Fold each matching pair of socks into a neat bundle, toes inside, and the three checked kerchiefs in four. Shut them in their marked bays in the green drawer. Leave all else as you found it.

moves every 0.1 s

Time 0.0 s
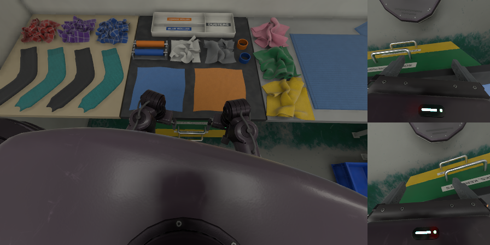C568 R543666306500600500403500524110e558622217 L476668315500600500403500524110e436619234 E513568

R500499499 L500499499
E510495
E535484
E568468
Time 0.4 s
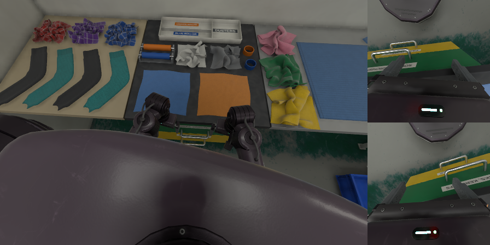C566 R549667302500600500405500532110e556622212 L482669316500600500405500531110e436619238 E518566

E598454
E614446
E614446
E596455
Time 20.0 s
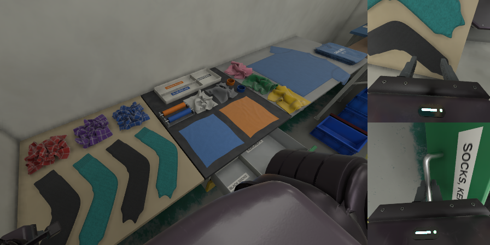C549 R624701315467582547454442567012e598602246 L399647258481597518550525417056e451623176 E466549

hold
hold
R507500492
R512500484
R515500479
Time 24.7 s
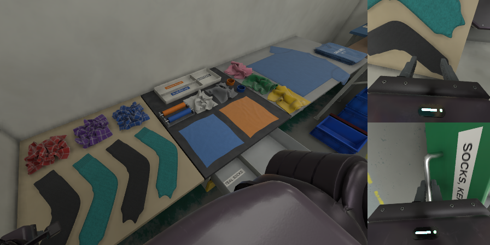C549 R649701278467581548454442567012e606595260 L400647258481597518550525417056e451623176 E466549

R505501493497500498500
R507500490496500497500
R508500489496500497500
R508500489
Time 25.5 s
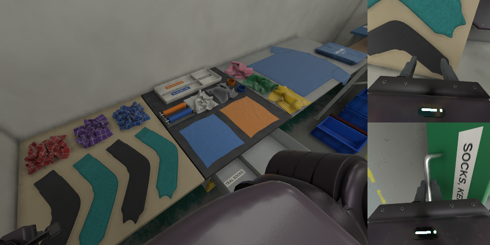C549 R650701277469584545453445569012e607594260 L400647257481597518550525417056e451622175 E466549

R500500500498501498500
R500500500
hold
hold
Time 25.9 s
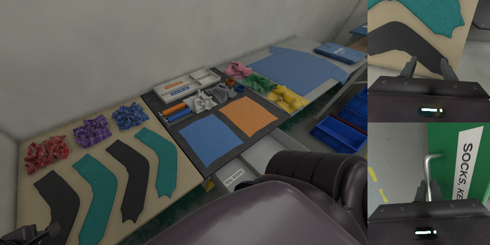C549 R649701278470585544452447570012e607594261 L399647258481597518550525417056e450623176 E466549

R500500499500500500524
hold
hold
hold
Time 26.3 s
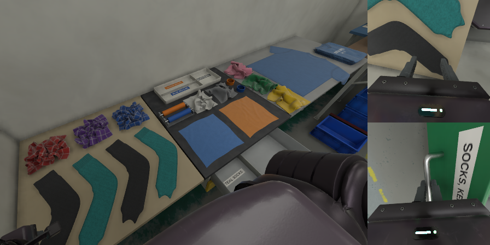C549 R649701278470585544452447570012e607594261 L399647258481597518550525417056e450623176 E466549

hold
hold
hold
hold
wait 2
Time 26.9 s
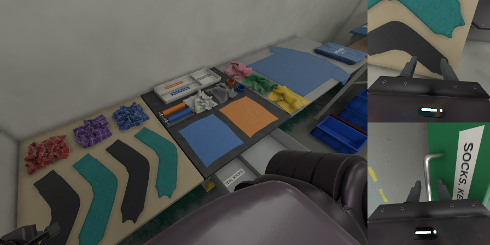C549 R649701278470585544452447570036e607594261 L399647258481597518550525417056e450623176 E466549

R498499500
hold
hold
hold
hold
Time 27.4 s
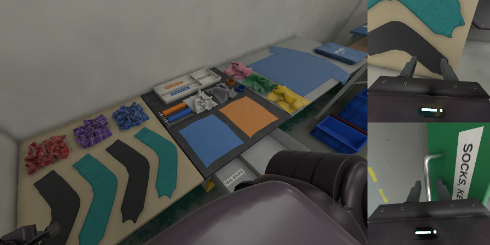C549 R648701278470585544452447570036e607594261 L399647258481597518550525417056e450623176 E466549

Re502497494
Re503494489
R501495497
R504485493
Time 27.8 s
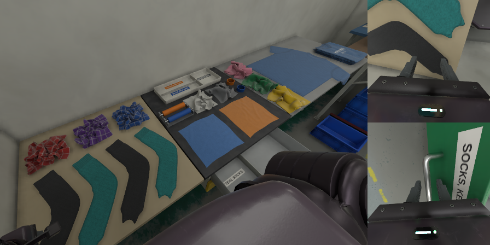C549 R649700278470585544452447570036e608592257 L399647258481597518550525417056e450623176 E466549

R507477488
R509473486
R505475487e505482480
R497477492498501499500e499483464
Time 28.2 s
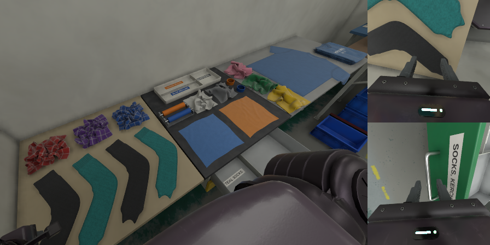C549 R652690272470585544452447570036e610585251 L399647258481597518550525417056e450623176 E466549

R492477496496501498500e491489458
R492475497496499497500e485497461
R491476497496499497500e482501465
R488470496495500497500e477502462
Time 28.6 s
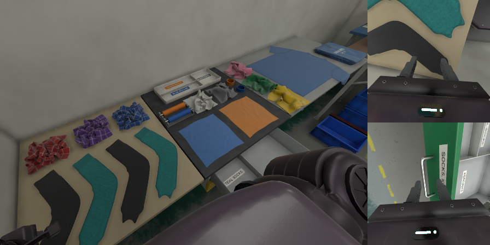C549 R649680271474589538450454573036e604583233 L399647258481597518550525417056e450623176 E466549

R485460495493500495500e472501460
R479463503493499493500e471502465
R471477518495498492500e475504475
R466489530496497492500
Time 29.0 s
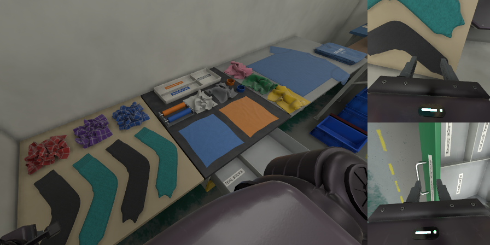C549 R640666273483594529445466577036e592583218 L399647258481597518550525417056e450623176 E466549

R465491533496497492500
R464490532496497493500
R465490532497497493500
R465490531497496492500
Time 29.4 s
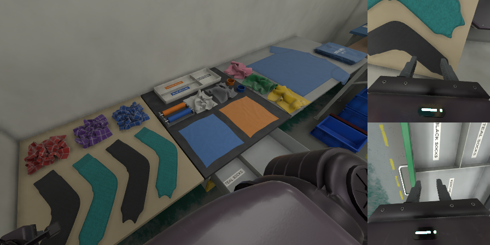C549 R625662287493597522438478576036e586586214 L399647258481597518550525417056e450622176 E466549

R465489531496497492500
R465489531496497492500
R467489531496497492500e520497516
R467490530496497493500e529492523
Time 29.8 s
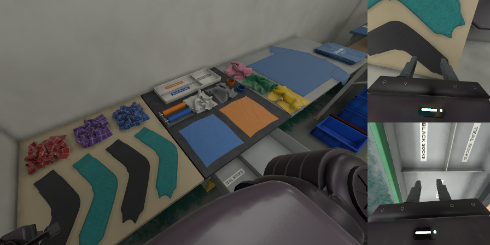C549 R611657301505599516433492574036e591587219 L399647258481597518550525417056e450623176 E466549

R466490530496497493500e535491533
R474492522497497494500e529491530
R489496510e514494515
hold
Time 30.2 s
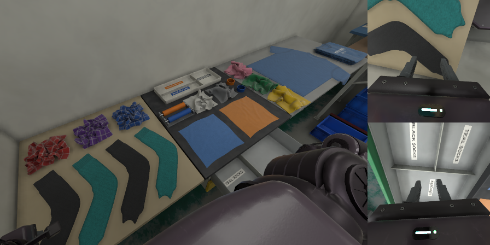C549 R600654310513598512430501571036e602583229 L399647258481597518550525417056e451622175 E466549

hold
hold
hold
R500500499
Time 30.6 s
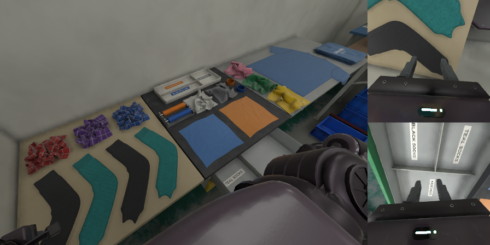C549 R600654310513598512430500571036e602583230 L399647258481597518550525417056e451622176 E466549

hold
hold
hold
E511500
E536500
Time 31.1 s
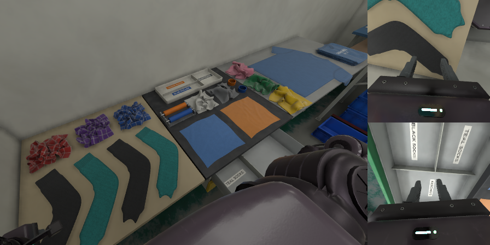C549 R602655307513598512432500573036e602583227 L400647260482597518548525416056e449623177 E467549

E568500
E595500
E607500
E598500
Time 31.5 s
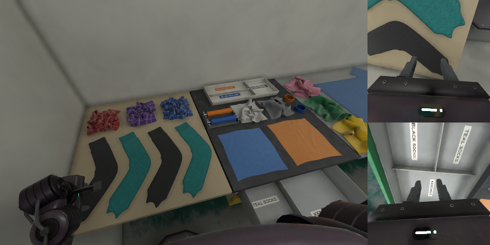C549 R623655263516598506465500594036e592583189 L419647296490597524512525404056e432623201 E489549

E570500
hold
hold
hold
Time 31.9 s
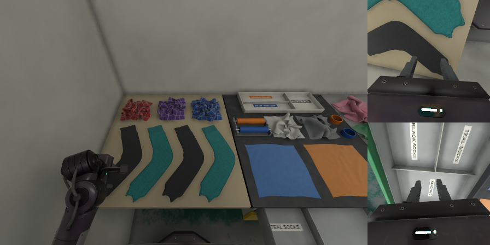C549 R627655240517598503483500598036e583583173 L432647310494597525495525403056e428623214 E500549

hold
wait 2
L498501499499501500500
L490507498496504502500
L481514496492507504500
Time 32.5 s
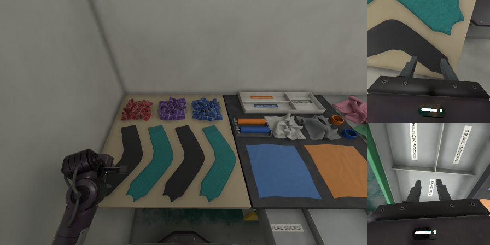C549 R627655240517598503483500599036e583583173 L429649310493597521490521403056e428623215 E500549

L477517496490509504500
L477517496490510505500
L477517496490509505500
L478516495490508505500
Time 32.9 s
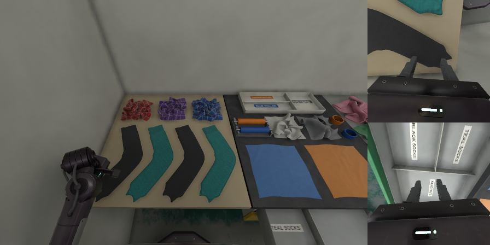C549 R627655239517598503483500599036e583583172 L419657308488599507475504403056e427624218 E500549

L487514497494505503500
L495512499
L499512499
L500511499500500500500
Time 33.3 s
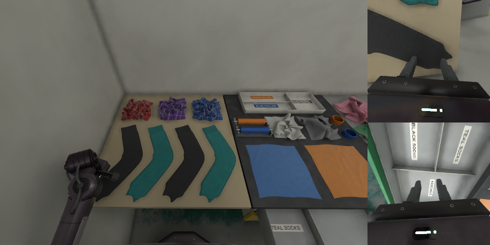C549 R627655239517598503483500599036e583583173 L417662308486599504472500404056e427624219 E500549

L500506500
L500502500
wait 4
L499500500
L498500500
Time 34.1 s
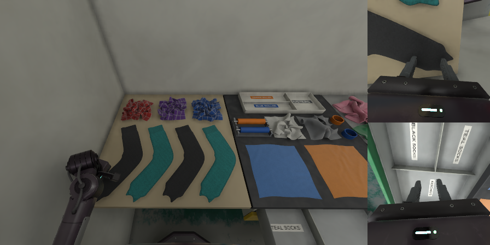C549 R627655239517598503483500599036e583583173 L417664308486599504472500404056e428624219 E500549

hold
hold
hold
L500503499
L500505499
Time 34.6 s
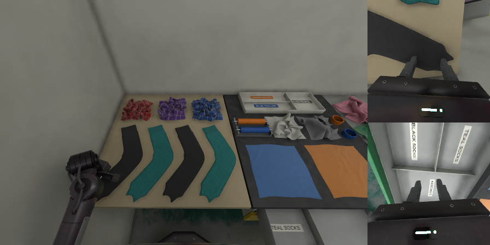C549 R627655239517598503483500599036e583583173 L417664308486599504472500404056e428624218 E500549

hold
L499501500
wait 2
L500500499
L500501499
